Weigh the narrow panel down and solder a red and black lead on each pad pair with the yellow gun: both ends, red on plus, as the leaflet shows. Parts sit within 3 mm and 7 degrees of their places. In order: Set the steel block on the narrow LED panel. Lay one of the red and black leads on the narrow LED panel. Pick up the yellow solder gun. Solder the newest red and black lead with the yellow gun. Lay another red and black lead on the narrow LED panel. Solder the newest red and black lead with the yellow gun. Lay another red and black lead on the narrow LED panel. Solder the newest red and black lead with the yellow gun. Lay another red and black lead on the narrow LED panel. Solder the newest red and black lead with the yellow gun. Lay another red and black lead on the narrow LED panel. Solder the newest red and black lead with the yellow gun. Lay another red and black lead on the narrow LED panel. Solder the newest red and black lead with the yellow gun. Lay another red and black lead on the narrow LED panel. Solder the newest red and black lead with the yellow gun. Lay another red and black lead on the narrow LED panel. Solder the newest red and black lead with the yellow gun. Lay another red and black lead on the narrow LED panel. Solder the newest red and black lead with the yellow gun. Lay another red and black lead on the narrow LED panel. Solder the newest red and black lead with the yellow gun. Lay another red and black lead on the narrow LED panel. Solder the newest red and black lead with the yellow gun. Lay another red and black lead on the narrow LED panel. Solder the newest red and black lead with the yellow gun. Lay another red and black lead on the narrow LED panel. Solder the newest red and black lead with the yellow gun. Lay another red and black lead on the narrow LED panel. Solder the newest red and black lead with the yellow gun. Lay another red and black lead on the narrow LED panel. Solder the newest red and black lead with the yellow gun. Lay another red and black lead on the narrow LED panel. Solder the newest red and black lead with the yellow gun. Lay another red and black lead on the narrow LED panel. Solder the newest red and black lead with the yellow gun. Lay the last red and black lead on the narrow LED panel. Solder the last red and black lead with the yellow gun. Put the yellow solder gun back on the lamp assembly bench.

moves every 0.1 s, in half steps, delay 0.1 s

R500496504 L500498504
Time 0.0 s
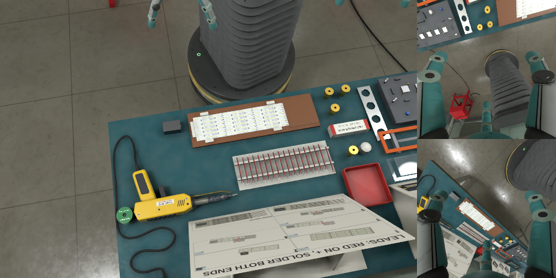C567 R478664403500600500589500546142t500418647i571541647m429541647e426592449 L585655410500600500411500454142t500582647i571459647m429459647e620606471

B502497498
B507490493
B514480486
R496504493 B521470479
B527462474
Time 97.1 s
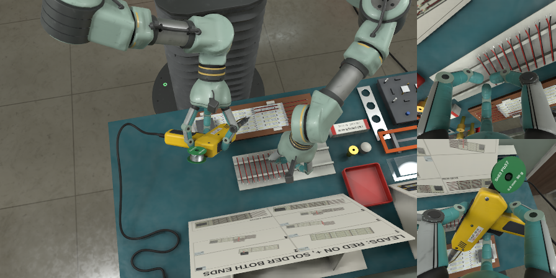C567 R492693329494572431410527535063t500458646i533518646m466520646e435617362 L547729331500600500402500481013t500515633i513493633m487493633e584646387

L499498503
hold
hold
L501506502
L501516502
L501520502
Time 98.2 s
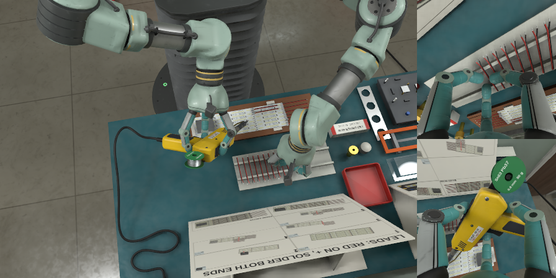C567 R491693328494572431410527535063t500458646i533518646m466520646e434617362 L547733331500600500402500482013t500514632i513493633m487493633e584649387

L507504505
Lt500497501i496502500m504502500
Lt500496501i495502500m505503500
L502502503t500496501i495502500
Lt500496501i495503500m505503500
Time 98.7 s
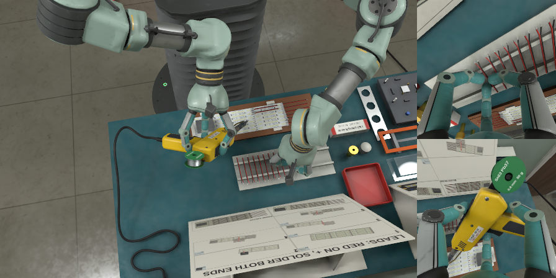C567 R491693328494572431410527535063t500458646i533518646m466520646e434617362 L548734331500600500402500482005t500510632i509494633m491495633e584650387

Lt500501500i496503499m505503499
Rt501529491m515489495 Lt500500499i499501499m501501499
Lt500498498i497503497m503503496
Lt500496498i496503496m504503496
hold
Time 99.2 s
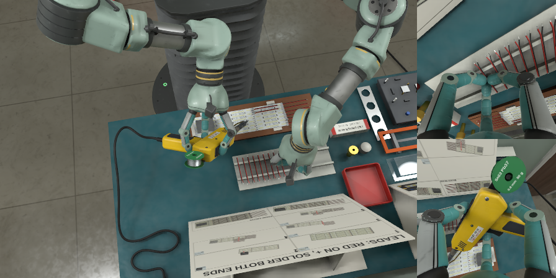C567 R491693328494572431410527535063t500458646i533519646m466520646e434617362 L548734331500600500402500482002t500510632i507495632m493496632e584650387

L500494504500502500500
L498486505500508500500
L496474514500524500500
L491462525500544500500
R499494503 L483462548500568500500
L476470568500588500500
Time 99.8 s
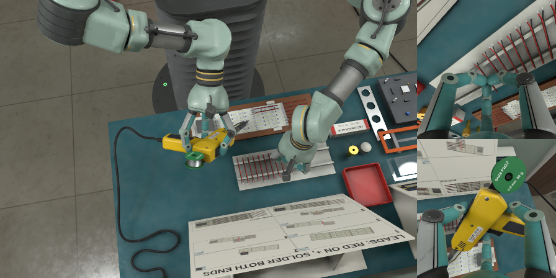C567 R491693328494572431410527535063t500458646i533519646m466520646e434617362 L548730334500600500400500500001t500510632i507496632m493496632e587645389

L469482581500600500500
L468490586500604500500
L466496587502606499500
L466498587502606499500
L466502587502600499500
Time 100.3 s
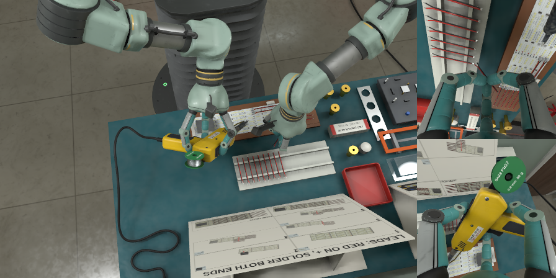C567 R491693328494572431410527535063t500458646i533519646m466520646e434617362 L541727352500600499430501571001t500510632i507496632m493496632e592639392

L469506584503588501500
L474516569501566502500
L481524552501544502500
L487524530500524500500
L494520515
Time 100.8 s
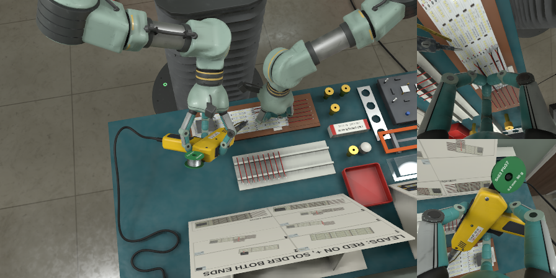C567 R491693328494572431410527535063t500458646i533519646m466520646e434617362 L535730367500600500479500598001t500510632i507496632m493496632e592638392

L498516505
L499514503
L498510501
L498508501m504502497
Lt500499499i499501498m502501498
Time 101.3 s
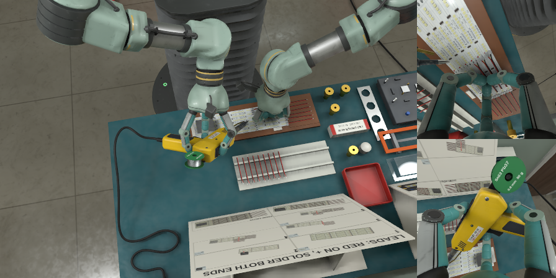C567 R491693328494572431410527535063t500458646i533519646m466520646e434617362 L535734368500600500481500598001t500510632i507496632m493496632e591641391

Lt500502500i503499499m498498499
Lt500505501i506497501m495497501
Li506497501m494496501
Lt500506502
R500496504 L500498504
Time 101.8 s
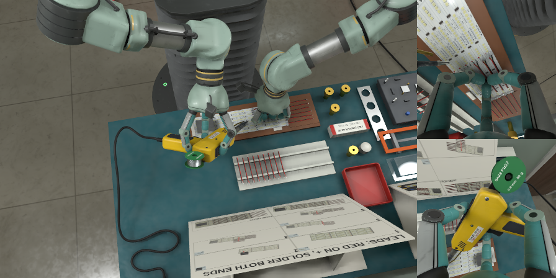C567 R491693328494572431410527535063t500458646i533519646m466520646e434617362 L535735368500600500481500598009t500512631i511493632m489494632e591641391

R504496507 L500494504t500505503i502499501m498499501
R509498511 L500490504501500502500t500505503
R513500516 L502488503499500510500i500500501m500501500
R516502521 L505486502495500521500i499500500
R519508522 L510486501492500534500t500498500m501500500
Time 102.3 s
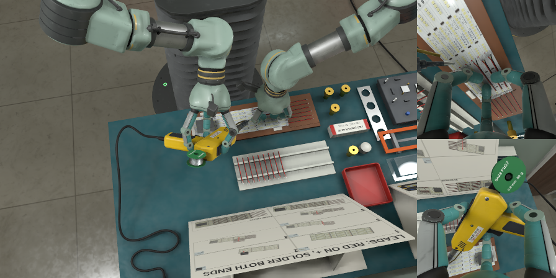C567 R493694330494572431410527535063t500458646i533518646m466520646e436617362 L535733368497600500482500598016t500518634i513492633m487493633e595641394

R519512522 L511484503491500542500t500497499
R513514516 L511484503491500542500
R506510510 L507486501492500534500
L504490500495500521500
hold
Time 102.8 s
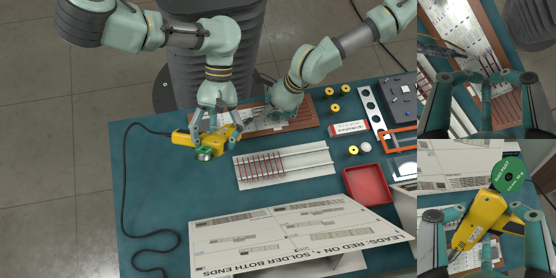C567 R496697333494572431410526535063t500458646i533519646m466520646e441619361 L536730368469595494481500598013t500515633i512492633m488492633e610647407

hold
hold
hold
R497500502
R494502501
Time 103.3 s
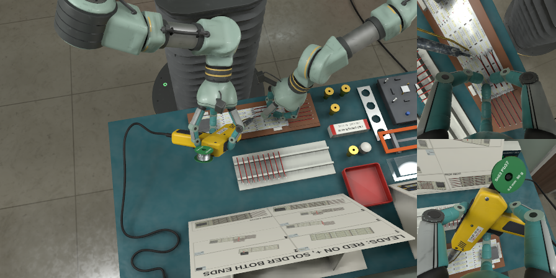C567 R496697333494572431410527535063t500458646i533518646m466520646e441619361 L536730368467594494482500598013t500515633i512492633m488492633e610647407

R494504501 L502494503500498500500
R496504500 L506490503502494499500
R497504502 L513482499503480498500
R498502501 L519478494507466496500
R499494503 L522478474510448492500
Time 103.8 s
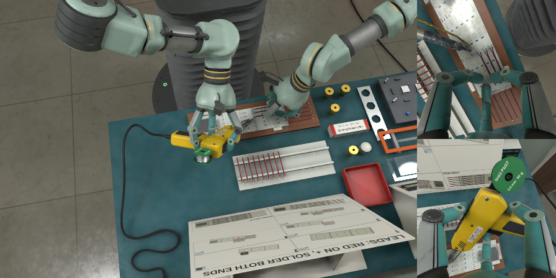C567 R495699333494572431410527535063t500458646i533519646m466520646e440620361 L539728367468595492471498596013t500515633i512492633m488492633e612646408

R500486504 L521480456515432490500
R498486508 L516484438517418489500e463484461
R495492512 L511488430518412488500
R495500512 L508494427518410488500
R497502506 L505494426517408486500
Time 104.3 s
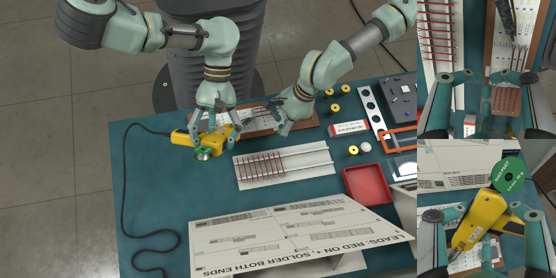C567 R495698334494572431410527535063t500458646i533519646m466520646e440620361 L543725354483598490421492561013t500515633i512492633m488492633e605643401

R497504504 L504496425517408486500
R496502500 L504498425517410486500
R498494501 L503500427517420489500
R499482503 L500502434513430491500
R500472500 L497508445510448492500
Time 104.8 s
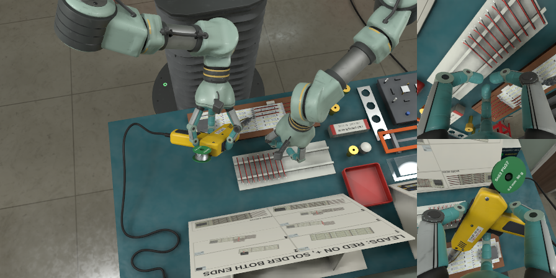C567 R495698334494572431410527535063t500458646i533519646m466520646e440620361 L545726337497600497400497497013t500515633i512492633m488492633e589644390

R496468493 L496510459506464494500
R490472478 L494512476503482496500
R482476464 L494510490
R480484461
R484490468
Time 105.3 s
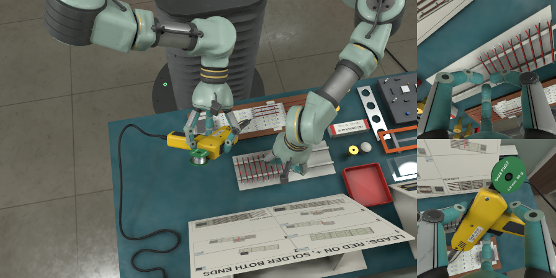C567 R493693328494572431410527535063t500458646i533519646m466520646e435617362 L544729330500600500402500481013t500515633i512492633m488492633e582647386

R491496480 L497498504
R496496493
hold
hold
hold
hold
